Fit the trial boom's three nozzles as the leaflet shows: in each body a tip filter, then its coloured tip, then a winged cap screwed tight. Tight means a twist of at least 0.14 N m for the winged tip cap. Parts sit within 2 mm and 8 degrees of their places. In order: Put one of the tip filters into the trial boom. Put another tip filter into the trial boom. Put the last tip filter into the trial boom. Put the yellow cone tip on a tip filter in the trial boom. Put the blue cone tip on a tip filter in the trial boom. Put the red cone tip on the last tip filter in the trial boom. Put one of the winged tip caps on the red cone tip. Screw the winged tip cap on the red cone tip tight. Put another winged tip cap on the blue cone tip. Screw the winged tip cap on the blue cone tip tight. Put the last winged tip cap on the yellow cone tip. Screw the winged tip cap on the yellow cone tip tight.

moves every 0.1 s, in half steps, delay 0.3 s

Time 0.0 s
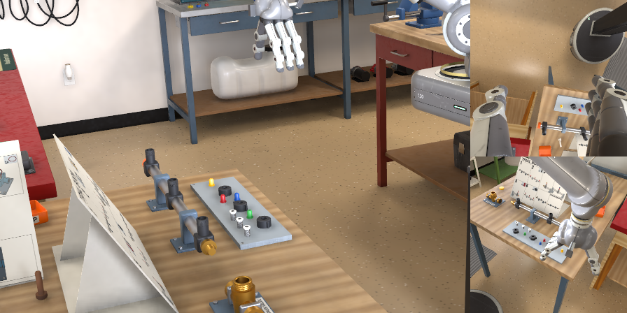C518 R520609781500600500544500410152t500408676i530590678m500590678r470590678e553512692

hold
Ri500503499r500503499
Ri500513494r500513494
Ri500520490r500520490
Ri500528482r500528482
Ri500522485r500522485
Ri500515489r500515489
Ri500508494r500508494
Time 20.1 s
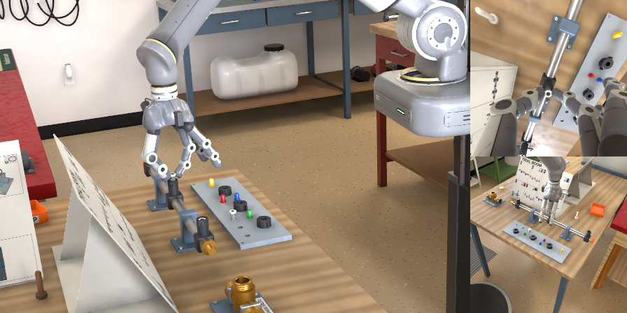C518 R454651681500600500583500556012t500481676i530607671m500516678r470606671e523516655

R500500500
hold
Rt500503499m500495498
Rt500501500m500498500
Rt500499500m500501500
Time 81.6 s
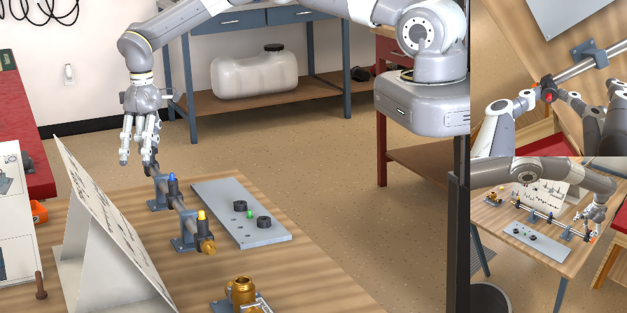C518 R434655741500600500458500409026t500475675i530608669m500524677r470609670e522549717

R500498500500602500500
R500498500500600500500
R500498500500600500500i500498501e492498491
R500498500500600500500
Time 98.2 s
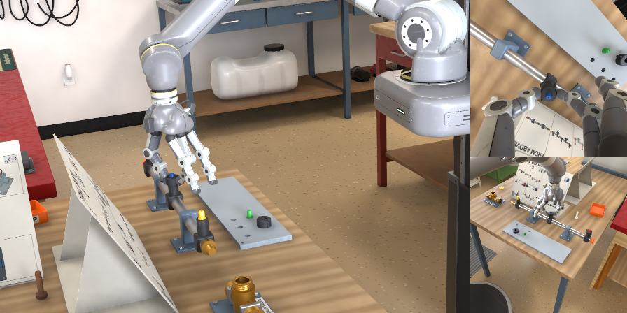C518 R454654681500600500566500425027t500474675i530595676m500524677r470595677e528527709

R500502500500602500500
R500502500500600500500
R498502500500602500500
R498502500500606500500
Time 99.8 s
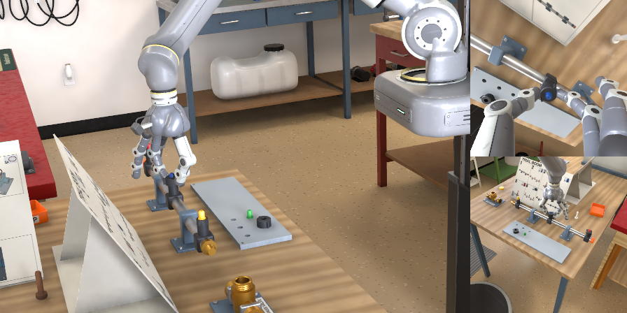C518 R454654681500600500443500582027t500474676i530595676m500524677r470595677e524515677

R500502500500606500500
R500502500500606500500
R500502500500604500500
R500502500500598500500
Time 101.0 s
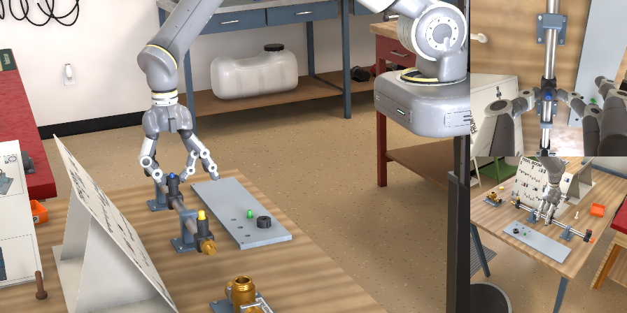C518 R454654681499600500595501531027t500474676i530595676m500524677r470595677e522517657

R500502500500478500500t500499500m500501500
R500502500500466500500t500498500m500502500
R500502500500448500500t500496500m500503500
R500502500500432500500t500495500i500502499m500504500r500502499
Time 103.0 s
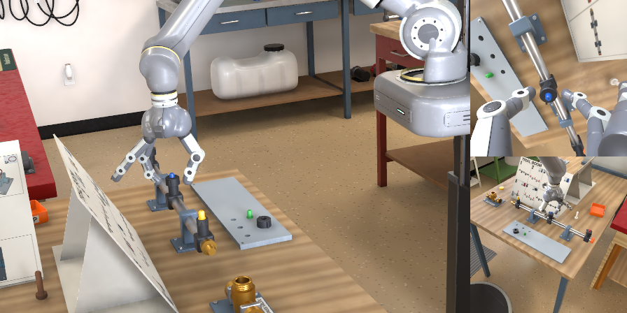C518 R454655681500600500400500494049t500463676i530625657m500535677r470625657e525518689

R500500500500398500500
R500500500500400500500
R500500500500400500500
R500500500500398500500
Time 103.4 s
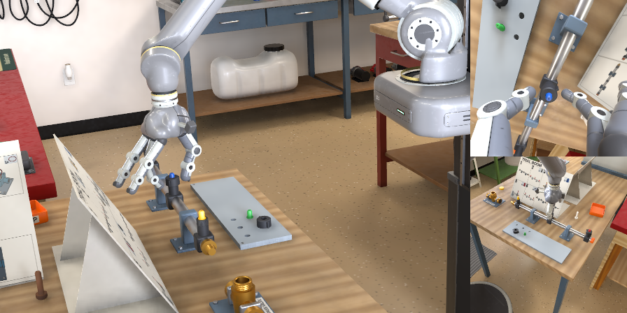C518 R454655681500600500435500424049t500463676i530625657m500535677r470625657e526520697

R500500500500398500500
R500500500500400500500e503516530
R500500500500404500500
R500502500500410500500
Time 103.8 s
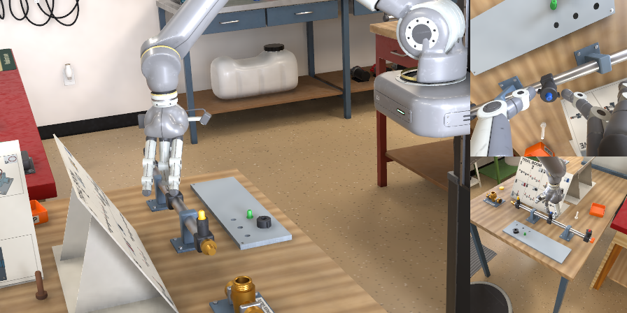C518 R454655681500600500508500400049t500463676i530625657m500535677r470625657e527523703

R500500498500428500500
R500500498500446500500
R500500500500470500500
hold
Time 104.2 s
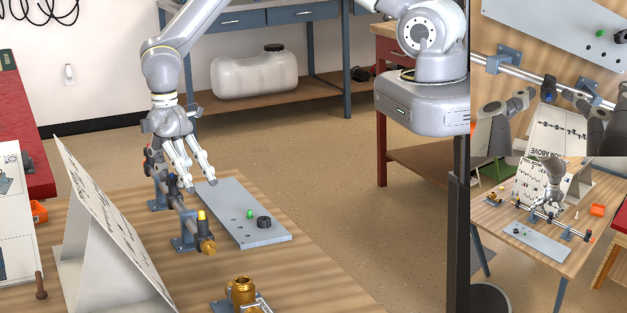C518 R454655681500600500571500430049t500463676i530625657m500535677r470625657e528526708

hold
hold
Rt500505500m500496500
hold
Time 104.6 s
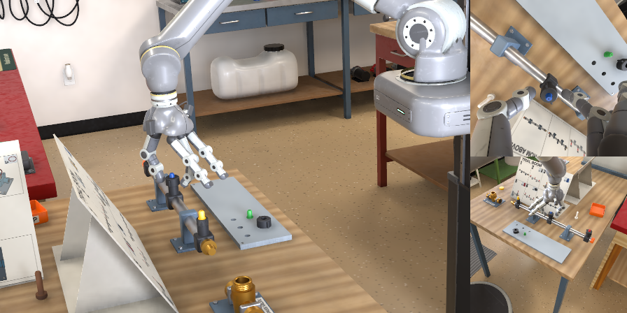C518 R454655681500600500583500445049t500463676i530625657m500535677r470625657e528526708

hold
Rt500504500m500496500
Rt500504501m500496501
Rt500504501
Rt500505500m500496500
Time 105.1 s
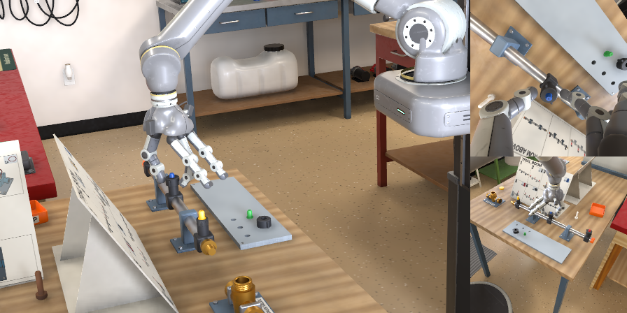C518 R454655681500600500583500445040t500468676i530625657m500531677r470625657e528526708

Rt500506500m500495500
Rt500506500m500495500
Rt500501500m500495500
Rt500503499i500499501m500496499r500499501
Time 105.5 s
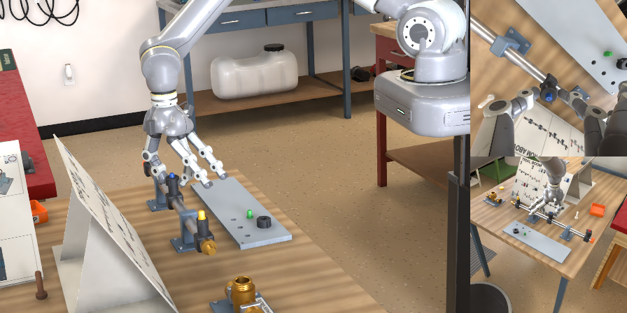C518 R454655681500600500583500444031t500473676i530625657m500527678r470625657e528526708

Rt500507497i500495505m500489496r500494505
Rt500512496i500493506m500483494r500493506
Rt500512496i500493506m500483494r500492506
R500500500500512500500t500513496i500492506m500482494r500492506
R500500500502534500500i500492506r500492506
R500500500502560500500i500492506r500492505e500492490
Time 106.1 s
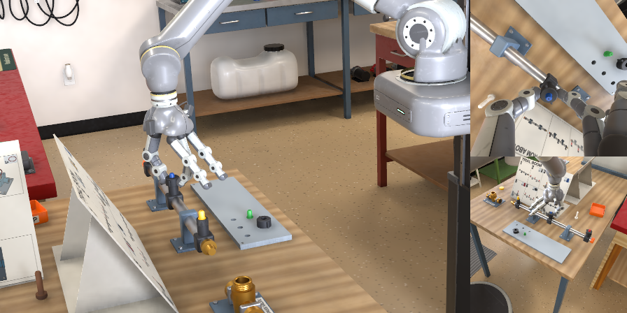C518 R454655681500600500583500445027t500474676i530620661m500524678r470619661e528526708

R502500500500582502500i500492505r500492505
R502500500500596502500i500492505r500492505
R500500500500600500500i500493504r500492505
R500500500500600500500i500492504r500492505
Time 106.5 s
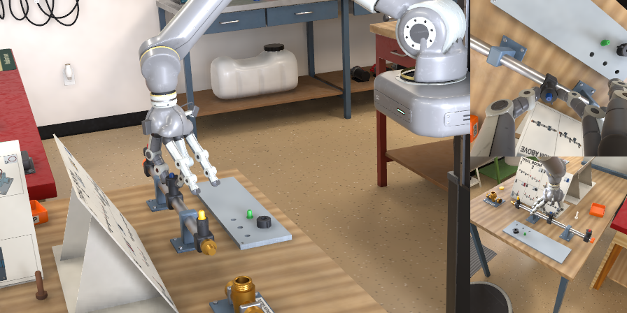C518 R454655681500600500560500420026t500475676i530611668m500524678r470610668e528525706

R500498500500602500500r500492504
R500500500500604500500i500494503r500494503e498490476
R500500500500606500500i500494503r500496502
R500498500500606500500
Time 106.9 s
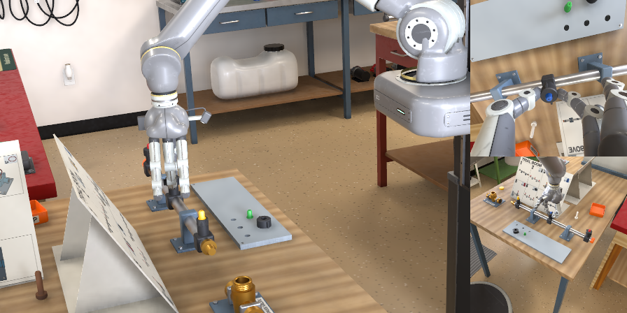C518 R454655681500600500487500401026t500475676i530602673m500524678r470601674e527521700

R500500500500604500500
R500500500500604500500
R500500500500604500500
R500500500500604500500
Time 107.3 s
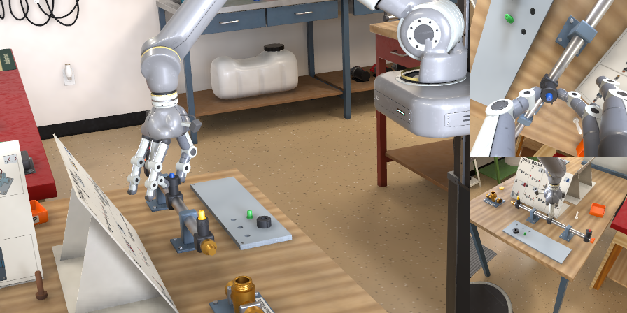C518 R454655681500600500419500442026t500475676i530596676m500524678r470596676e526519693

R500500500500606500500
R500500500500604500500e496492468
R500500500500604500500
R500500500500606500500
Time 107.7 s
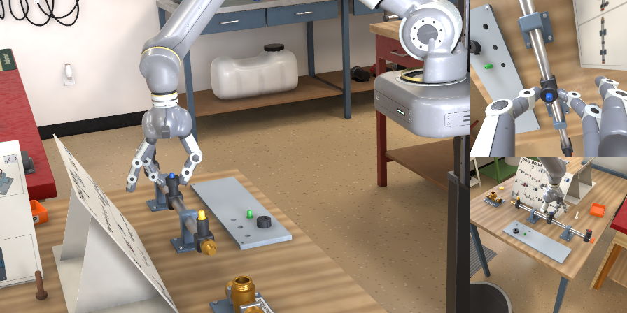C518 R454655681500600500402500519026t500475676i530595676m500524678r470596676e525517685

R500500500500604500500
R500500500500604500500
R500500500502604500500e495500464
R500500500502604500500
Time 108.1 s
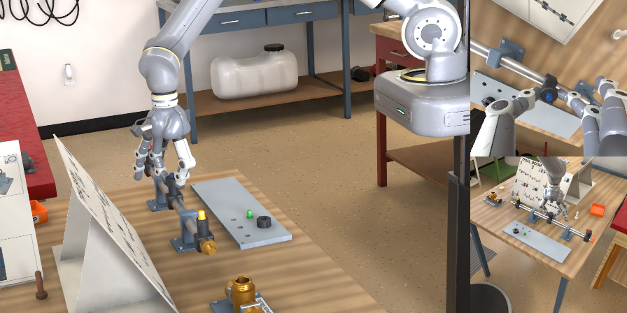C518 R454655681500600500447500585026t500475676i530595676m500524678r470596676e524516677

R500500502500606500500
R500500502500606500500
R500500500500604500500
R500500500500604500500
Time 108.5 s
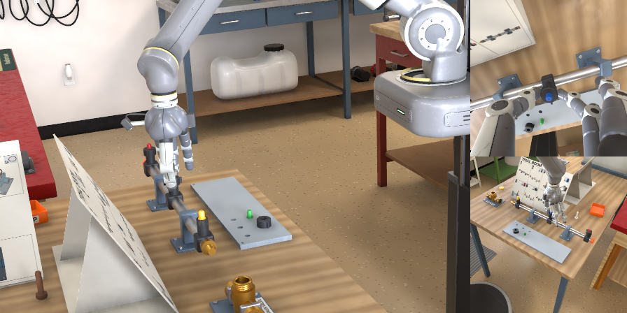C518 R454655681500600500525500597026t500475676i530595676m500524678r470596676e523516668

R500500502500604500500
R500500502502604500500
R500500500502604500500e496510458
R500500500500596500500
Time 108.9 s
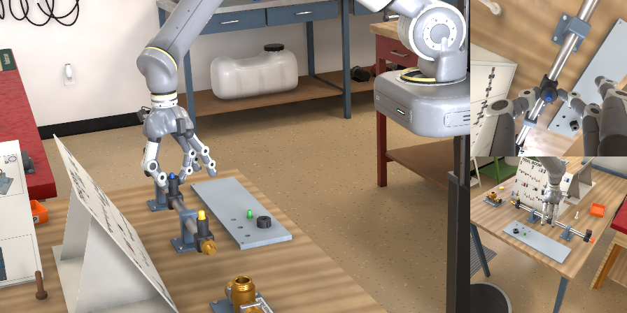C518 R454655681500600499588500548026t500475676i530595676m500524678r470596676e522518658

R502500502500576500500
R502500500502550500500e498512468
R500500500502522500500
hold
